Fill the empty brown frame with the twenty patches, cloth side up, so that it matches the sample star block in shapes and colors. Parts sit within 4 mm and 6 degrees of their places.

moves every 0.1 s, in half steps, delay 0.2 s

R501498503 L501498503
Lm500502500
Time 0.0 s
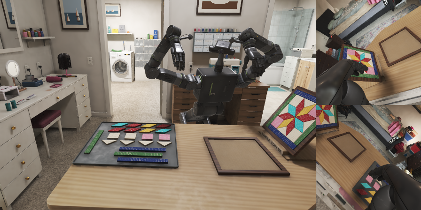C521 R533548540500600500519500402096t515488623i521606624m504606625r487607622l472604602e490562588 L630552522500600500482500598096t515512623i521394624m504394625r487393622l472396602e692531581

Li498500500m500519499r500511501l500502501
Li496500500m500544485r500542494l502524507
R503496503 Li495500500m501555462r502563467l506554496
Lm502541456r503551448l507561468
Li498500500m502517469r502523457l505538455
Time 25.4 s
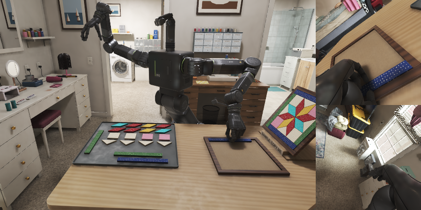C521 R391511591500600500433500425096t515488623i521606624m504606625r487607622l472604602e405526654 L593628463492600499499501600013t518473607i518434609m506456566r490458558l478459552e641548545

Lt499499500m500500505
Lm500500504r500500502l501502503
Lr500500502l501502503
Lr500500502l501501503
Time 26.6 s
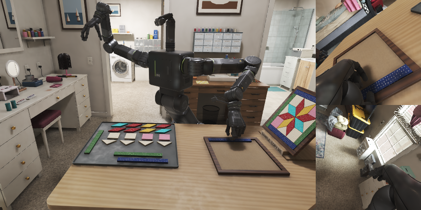C521 R391511591500600500433500426096t515488623i521606624m504606625r487607622l472604602e405526654 L591622462492600499499501600015t517474607i517432608m506456574r490459566l479461560e641545544

L419474459e488522414
L407484457501502498500e479522396
L401490455501502498500e468518384
L398496456499502496500e461514382
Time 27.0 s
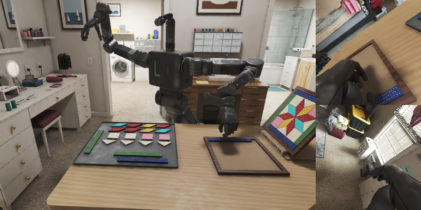C521 R391511591500600500433500426096t515488623i521606624m504606625r487607622l472604602e405526654 L576616455493600499500501600015t517474607i517432608m506456574r490459566l479461560e639548528

L396498458
L395500462
L393498461501500498500
L392498463501502498500
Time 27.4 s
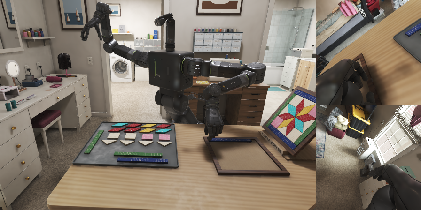C521 R391511591500600500433500426096t515488623i521606624m504606625r487607622l472604602e405526654 L555616447495600499500501600015t517474607i517432608m506456574r490459566l479461560e628551503

L392498465499502497500
L390498469499502497500
L390498470e399498423
L387498472e394494432
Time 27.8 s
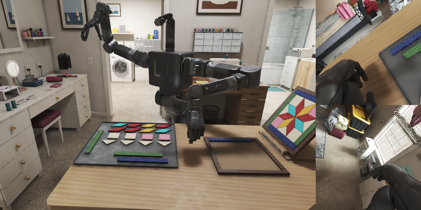C521 R391511591500600500433500426096t515488623i521606624m504606625r487607622l472604602e405526654 L530616439497600500502500600015t517474607i517432608m506456574r490459566l479461560e610551483

L387498474499502497500
L387500478
L387502480
L390506483501500498500
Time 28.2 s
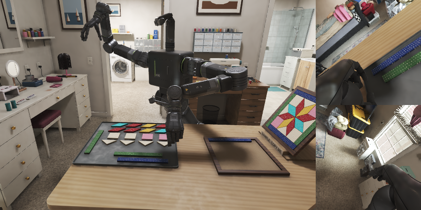C521 R391512591500600500433500426096t515488623i521606624m504606625r487607622l472604602e405526654 L509616434498600500503501600015t517474607i517432608m506456574r490459566l479461560e588551471

L399514486e395504479
L413522489499502497500
L437530492
L461530496
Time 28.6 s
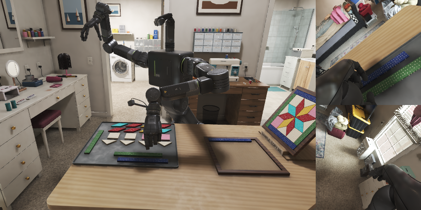C521 R391512591500600500433500426096t515488623i521606624m504606625r487607622l472604602e405526654 L488619431500600500503500600015t517474607i517432608m506456574r490459566l479461560e566552466

L484520499
hold
L504500501
hold
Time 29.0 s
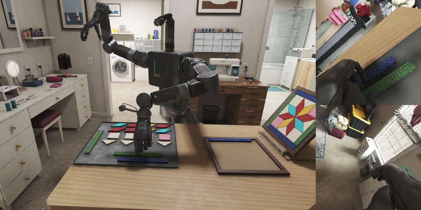C521 R391512591500600500433500425096t515488623i521606624m504606625r487607622l472604602e405526654 L482623430500600500504500600015t517474607i517432608m506456574r490459566l479461560e560554466

hold
hold
L504498501
L506498502
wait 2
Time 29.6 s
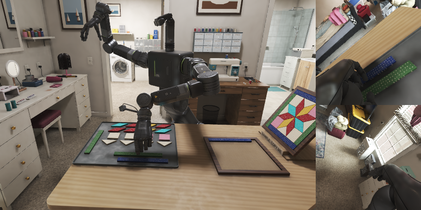C521 R391512591500600500433500426096t515488623i521606624m504606625r487607622l472604602e405526654 L483623430500600499503501600015t517474607i517432608m506456574r490459566l479461560e560555466

hold
L494510500
L487520502
L489524503502500501500
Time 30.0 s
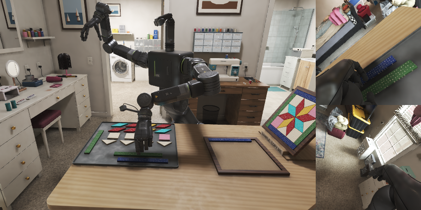C521 R391512591500600500433500426096t515488623i521606624m504606625r487607622l472604602e405526654 L483624430500600499503501600015t517474607i517432608m506456574r490459566l479461560e560555466

L496516501
L501514498
L503510499
L502506501
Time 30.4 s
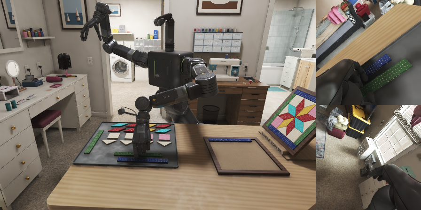C521 R391512591500600500433500426096t515488623i521606624m504606625r487607622l472604602e405526654 L481629430500600500503500600015t517474607i517432607m506456574r490459566l479461560e558557466

hold
Li500499501
Lt500497500i500502501
Lt500495500i500504501
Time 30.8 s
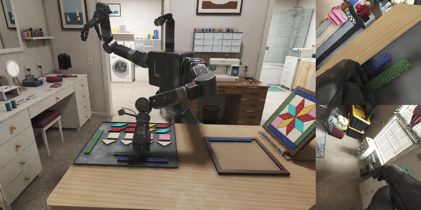C521 R391512591500600500433500425096t515488623i521606624m504606625r487607622l472604602e405526654 L481629431499600500503500600015t517474607i517433607m506456574r490459566l479461560e558558466

Li500504501
Li501505500
Lt501498500
Lt500501499i500501499
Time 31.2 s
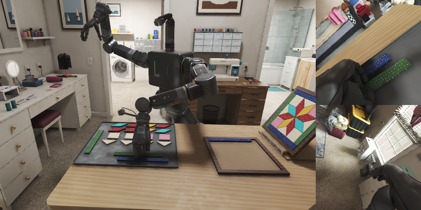C521 R391512591500600500433500426096t515488623i521606624m504606625r487607622l472604602e405526654 L481629430499600499503501600009t517470607i518436608m506456574r490459566l479461560e558558466

Lt500499498i500503498m500500497r500500498l500499498
Lr500500497l501500497
Lt501497499i501504500m500500497l501500497
L504498501m500500497r500500497l501499497
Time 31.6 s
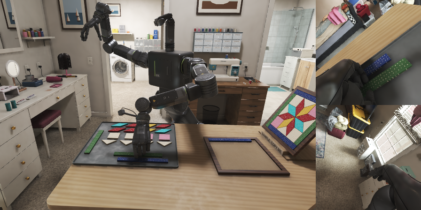C521 R391512591500600500433500426096t515488623i521606624m504606625r487607622l472604602e405526654 L481629430499600500503500600009t517471606i518436607m506456571r490459563l479461558e558558466

L504492501i501504499m500500497r500500497l500500498
L502476501m500500497l500500498
L502458501t500496498i500505498m500500497r500500497l500500498e503476499
L510448501500496500500
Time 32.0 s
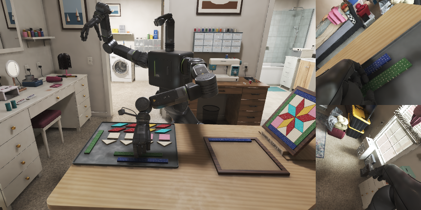C521 R391512591500600500433500426096t515488623i521606624m504606625r487607622l472604602e405526654 L481626430500600500503500600009t518471607i518437608m506456568r490460560l479461555e558557466

L520448502500490500500m500500497r500499498l500499498
L537456502500482500500
L552458500499474502500
L569470501499466502500r500499499l500499499
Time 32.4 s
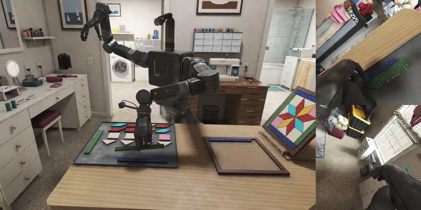C521 R391512591500600500433500426096t515488623i521606624m504606625r487607622l472604602e405526655 L486616431499600500494500600009t518471607i518437608m506456565r490459558l478460553e561552466

L577482504502462501500
L580490505502460501500
L581494503499460502500e542494505
L579500503500460500500
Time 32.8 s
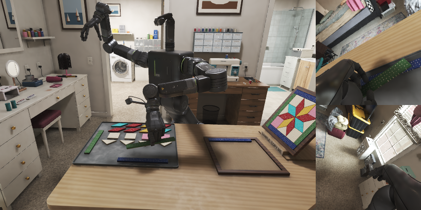C521 R391512591500600500433500425096t515488623i521606624m504606625r487607622l472604602e405526655 L501613431498600500468500595009t518471607i518437608m506456564r490458557l478459552e571551466

L579500503500460500500
L578498505500460500500
L580500505500458500500
L579500503500458500500
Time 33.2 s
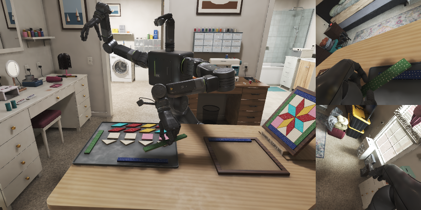C521 R391511591500600500433500425096t515488623i521606624m504606625r487607622l472604602e405526654 L516613432497600498445500584009t518470607i518437608m506456564r490458557l478459552e579551468

L579500503499460502500
L580498505499460502500
L580498505498460499500
L578498505498460499500
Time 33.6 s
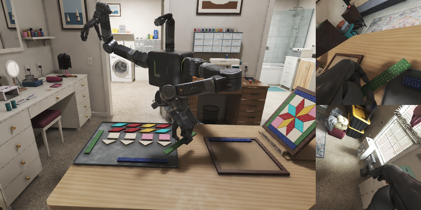C521 R391512591500600500433500425096t515488623i521606624m504606625r487607622l472604602e405526654 L532613433497600497423499564009t518470607i518437608m506456564r490458557l478459552e589551471

L577500502500460500500e537492516
L579500503500458500500
L577500502500460500500
L578504505498460499500
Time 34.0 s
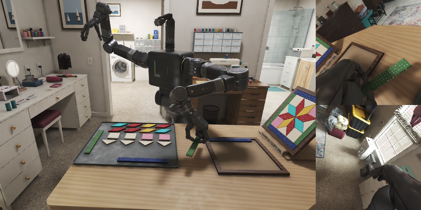C521 R391512591500600500433500426096t515488623i521606624m504606625r487607622l472604602e405526654 L550613433498600495407500536009t518470607i518437608m506456564r490458557l478459552e597551475

L577508504498460499500
L570516504498462499500
L560524503500468500500
L544532502500478500500
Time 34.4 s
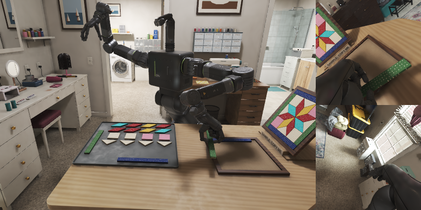C521 R391511591500600500433500425096t515488623i521606624m504606625r487607622l472604602e405526654 L565616434499600494400500509009t518470607i518437608m506456564r490458557l478459552e604551479

L527534500500486500500
L513522500
Lt499497499
hold
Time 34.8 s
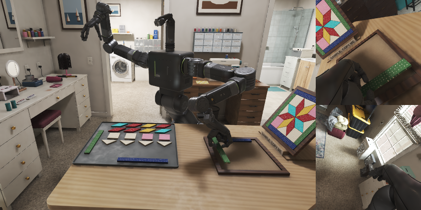C521 R391511591500600500433500426096t515488623i521606624m504606625r487607622l472604602e405526654 L571621434500600494400500500009t518470607i518437608m506456564r490458557l478459552e606552480

hold
hold
hold
L496498501
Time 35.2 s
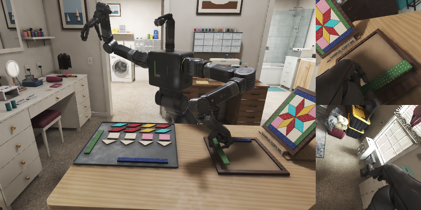C521 R391511591500600500433500425096t515488623i521606624m504606625r487607622l472604602e405526654 L571621434500600494400500500009t517471607i518437608m506456564r490458557l478459552e606552480

hold
hold
hold
L501506498503500499500
L501512496507500498500
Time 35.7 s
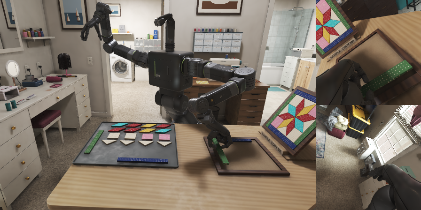C521 R391511591500600500433500425096t515488623i521606624m504606625r487607622l472604602e405526654 L570621434500600494400500500009t517471607i518437608m506456564r490458557l478459552e606552480

L499518496
L499518497
L500516500
L500510500
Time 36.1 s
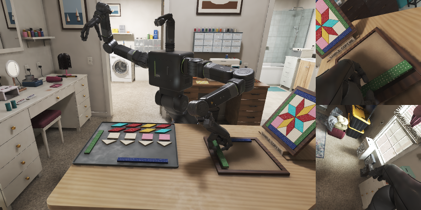C521 R391511591500600500433500426096t515488623i521606624m504606625r487607622l472604602e405526654 L570625434501600497400501500009t517471607i518437608m506456564r490458557l478459552e604553479

L499504497
L499500496
L500498494
L500498494
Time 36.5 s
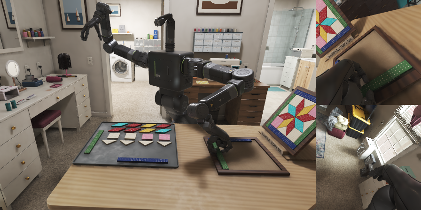C521 R391511591500600500433500426096t515488623i521606624m504606625r487607622l472604602e405526654 L570626433501600497400501500009t517471607i518437608m506456564r490458557l478459552e604554479

L499502496497500501500
L497504497496500501500
L496506499494500500500
L494506498494500500500
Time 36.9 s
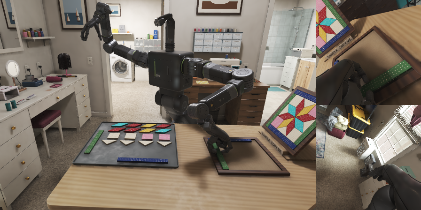C521 R391511591500600500433500425096t515488623i521606624m504606625r487607622l472604602e405526654 L570627433500600495400500500009t516471607i518437608m506456564r490458557l478459552e604554479

L494504500494500500500
L494500500i501504498
Lt500499499i500501499
L498498499t500501500i500499500
